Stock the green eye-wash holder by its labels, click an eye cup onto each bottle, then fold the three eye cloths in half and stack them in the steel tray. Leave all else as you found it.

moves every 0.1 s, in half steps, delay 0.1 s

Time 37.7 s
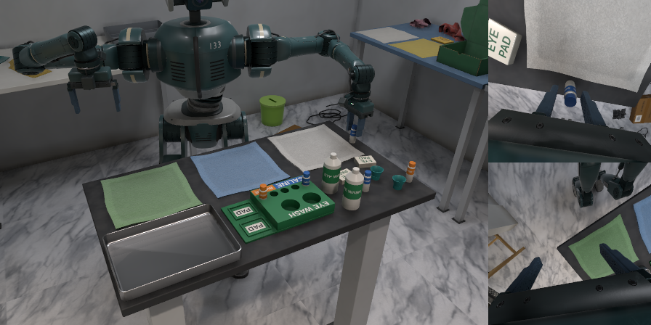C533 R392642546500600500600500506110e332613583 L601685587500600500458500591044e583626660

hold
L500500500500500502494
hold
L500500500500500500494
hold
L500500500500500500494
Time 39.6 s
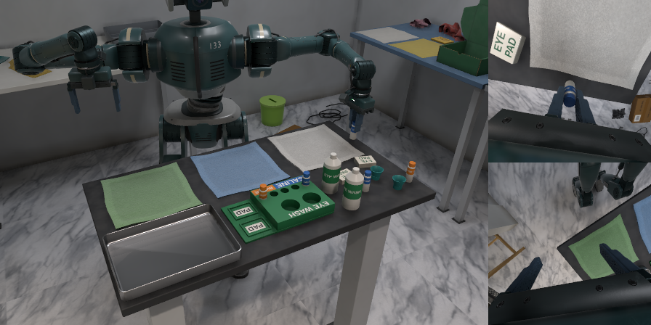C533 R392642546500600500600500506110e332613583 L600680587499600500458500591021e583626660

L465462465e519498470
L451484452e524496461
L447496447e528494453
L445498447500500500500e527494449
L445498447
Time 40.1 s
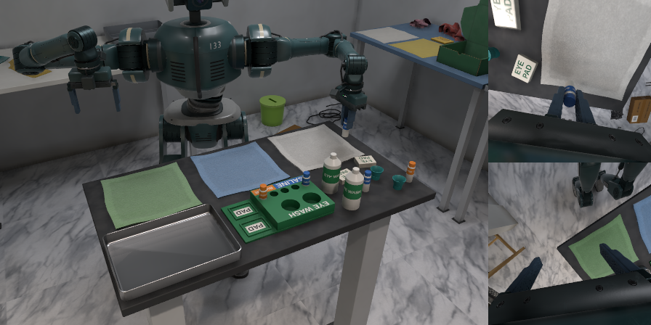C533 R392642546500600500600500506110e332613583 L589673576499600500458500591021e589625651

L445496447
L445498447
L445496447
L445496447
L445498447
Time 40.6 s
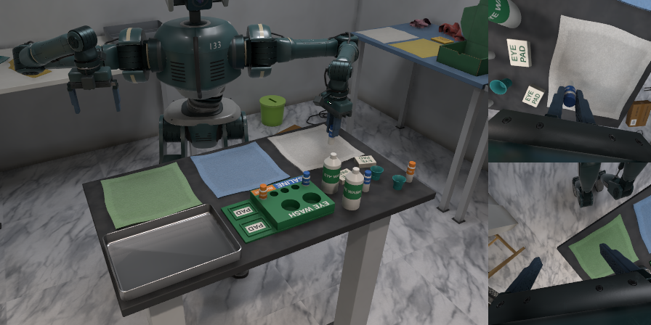C533 R392642546500600500600500506110e332613583 L574672561499600500458499591021e595622634

L445498447500500500500
L445496445
L445496445
L445498447
L445498447
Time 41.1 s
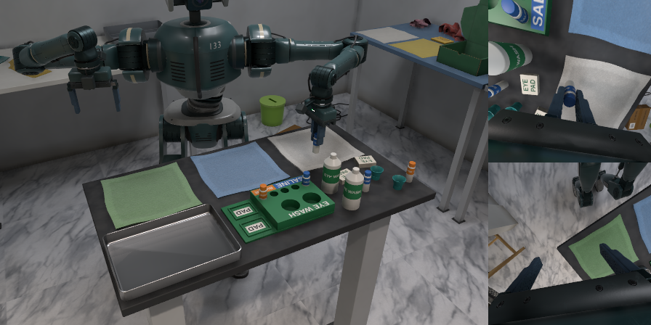C533 R392642546500600500600500506110e332613583 L559672546499600501458499591021e598618612

L445496447
L445496447e483484423
L445498447498500498500
L446498445
L450498442
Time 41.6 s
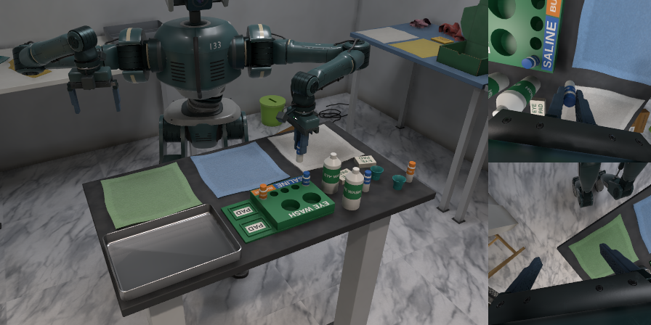C533 R392642546500600500600500506110e332613583 L542671531500600500458500591021e592615586

L462502437
L477506432
L497512428
L511514429
L515512442e479500470
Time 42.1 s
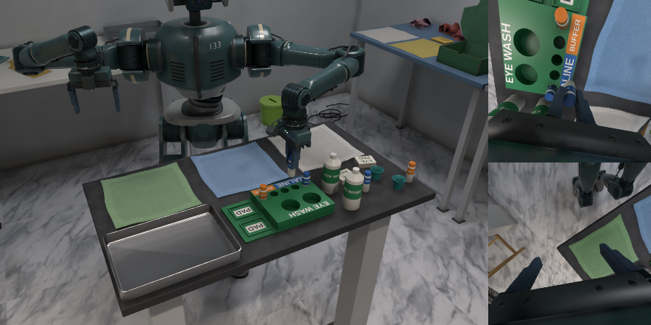C533 R392642546500600500600500506110e332613583 L537673514500600501458499591021e585614573

L512508459500500498500e482496476
L506504479
L501500494
hold
hold
hold
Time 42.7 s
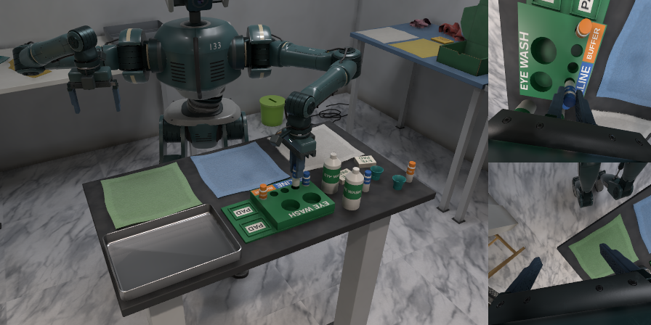C533 R392642546500600500600500506110e332614583 L539674506500600501458500591021e581614568

hold
L500504500
L500510500
L500512500
L500510500
L500510500
L500510500
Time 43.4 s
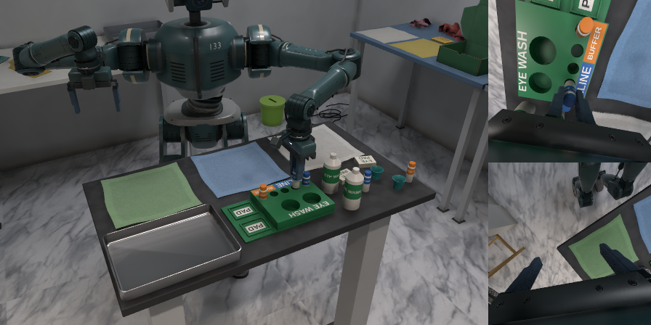C533 R392642546500600500600500506110e332614583 L539676506500600501458500591021e581615568

L500510500
L500510500
L500510500
L500510500
L500510500
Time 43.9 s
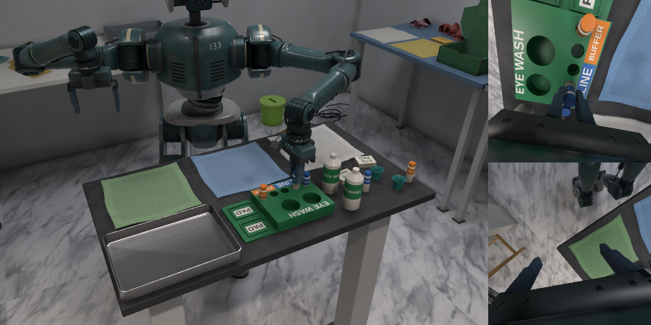C533 R392642546500600500600500506110e332614583 L539679506500600501458500591021e581616567

L500510500
L500510500
L500510500
L500510500
L500510500
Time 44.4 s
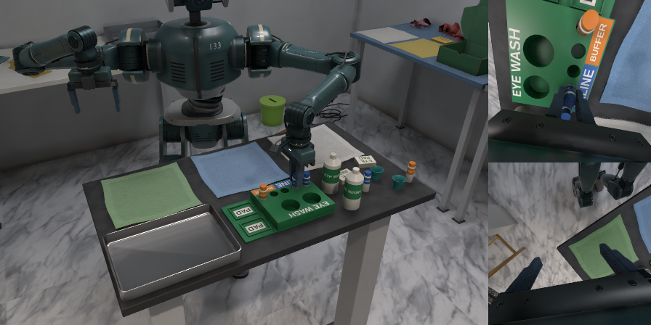C533 R392642546500600500600500506110e332614583 L539682506500600501458500591021e581617567

L500510500
L500510500
L500500500
hold
hold
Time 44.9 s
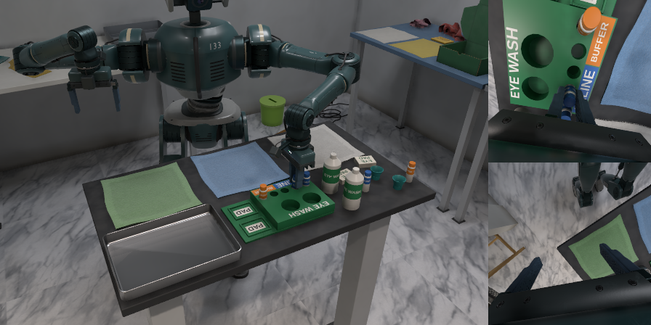C533 R392642546500600500600500506110e332614583 L539683506500600500458500591021e581618567

hold
hold
hold
L500500500500500500523
hold
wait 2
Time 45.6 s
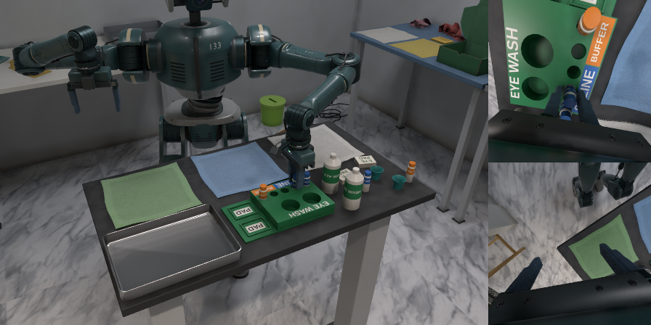C533 R392642546500600500600500506110e332614583 L539683506500600500458500591033e581618567

hold
hold
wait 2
L500484500
L500466500
L500446500
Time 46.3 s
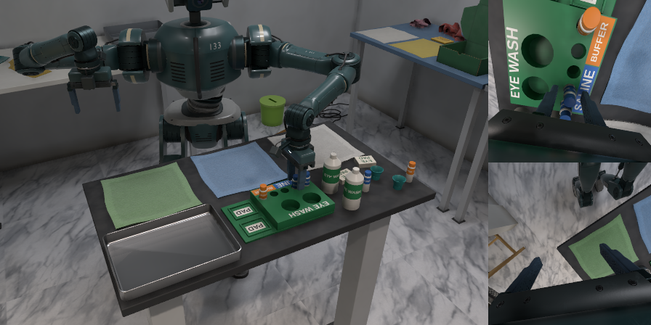C533 R392642546500600500600500506110e332614583 L539682506500600501458500591044e581618567

L504432500
L514428501
L526432502
L543444504
L557456507
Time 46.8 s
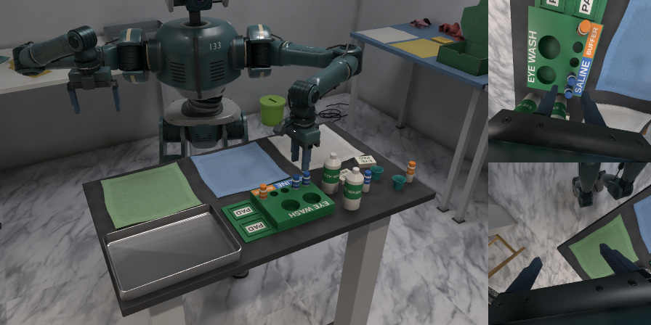C533 R392642546500600500600500506110e332614583 L543663507500600500458500591044e583611571

L565468508
L569478507
L571490509
L573496509
L575500509e515498529
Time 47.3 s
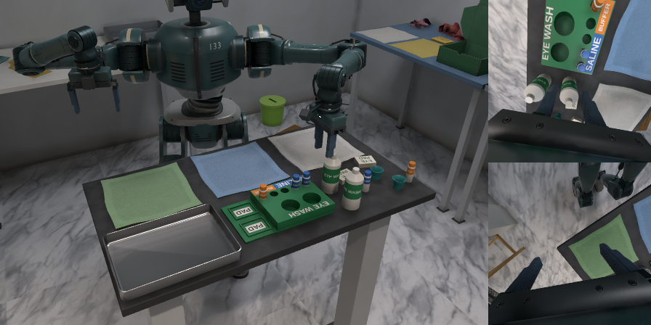C533 R392642546500600500600500506110e332614583 L560657509500600500458500591044e587611577

L575500509
L575500511500500500500
L573502511
L571510509
L565522508500500500500
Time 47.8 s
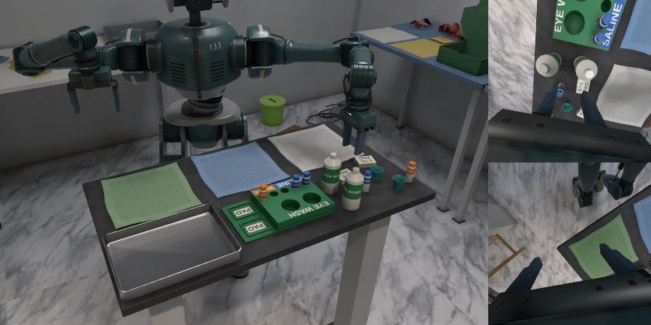C533 R392642546500600500600500506110e332614583 L580657511500600500458500591044e591612585

L553542507
L537556507
L524552504
L516540502498500500500
L508522501
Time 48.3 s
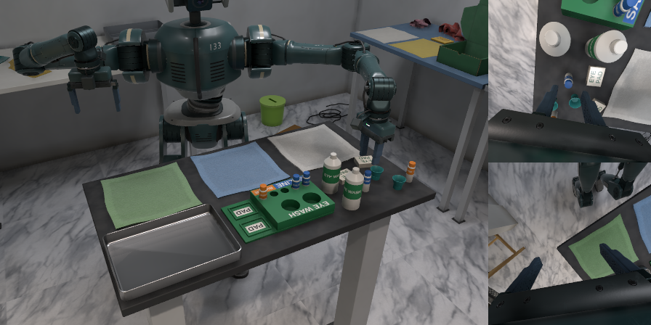C533 R392642546500600500600500506110e332614583 L593668513500600500458500591044e593615588

hold
hold
hold
hold
L500508500
L498520500
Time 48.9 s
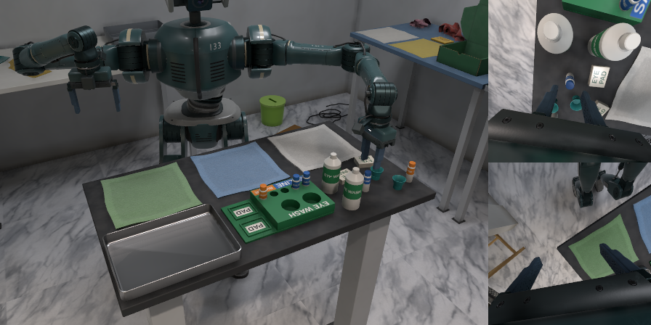C533 R392642546500600500600500506110e332614583 L594671513500600500458500591044e593616589

L498532500
L498538498
L498542498
L500542498500502500500
L500534500
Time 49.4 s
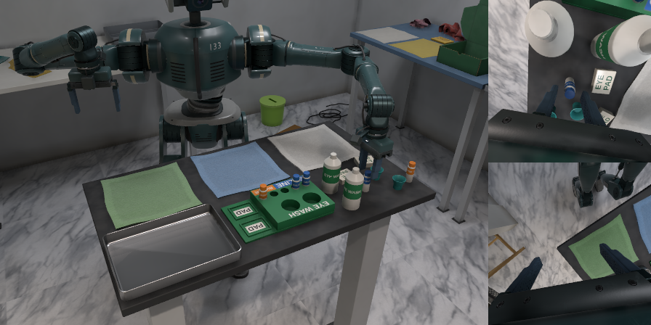C533 R392642546500600500600500506110e332614583 L593680513500600500458500591044e593619588

L498524500
L498512500500500500500
L500504500
hold
hold
L500500500500500500494
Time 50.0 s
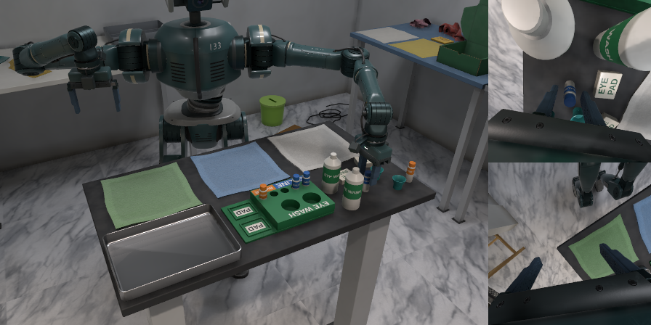C533 R392642546500600500600500506110e332614583 L593685513500600500458500591044e593620587

hold
L500500500500500500494
hold
L500500500500500500494
hold
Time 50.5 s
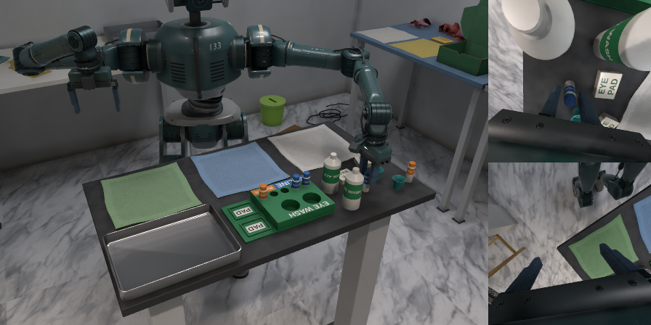C533 R392642546500600500600500506110e332614583 L593685513500600500458500591029e593620587

L500500500500500500494
hold
L500500500500500500494
hold
hold
